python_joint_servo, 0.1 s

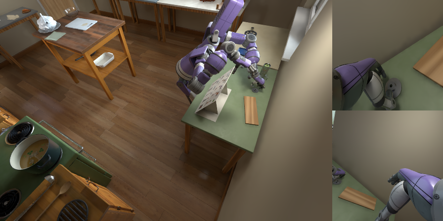R joints 144 87 -63 132 95 -97 45, 359 -307 383, 17 0 -98, 98 0 17, 96, tips 15 -12 123, 21 106 124, 4 106 125, -13 107 122. L joints 106 21 -103 97 40 -69 87, 549 -6 1, 0 0 -100, -100 6 0, 23, tips 17 -20 106, 17 -74 107, 6 -43 75, -10 -40 67. Torso joints 426. Base. Camera 263 -1229 1119, -30 51 -81, 91 40 -8
right.servo_j([2.514, 1.523, -1.092, 2.304, 1.656, -1.685, 0.779])
right.gripper.move(0.096)
right.move_thumb(0.015, -0.012, 0.123)
right.move_index(0.021, 0.106, 0.124)
right.move_middle(0.004, 0.106, 0.125)
right.move_ring(-0.013, 0.107, 0.122)
left.servo_j([1.857, 0.368, -1.805, 1.686, 0.695, -1.198, 1.525])
left.gripper.move(0.023)
left.move_thumb(0.017, -0.020, 0.106)
left.move_index(0.017, -0.074, 0.107)
left.move_middle(0.006, -0.043, 0.075)
left.move_ring(-0.010, -0.040, 0.067)
torso.move(0.426)
base.move(0.000, 0.000, 0.000)

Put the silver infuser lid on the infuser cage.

left.servo_j([1.855, 0.370, -1.805, 1.683, 0.694, -1.194, 1.523])
left.gripper.move(0.024)
left.move_thumb(0.016, -0.020, 0.106)
left.move_ring(-0.010, -0.040, 0.066)
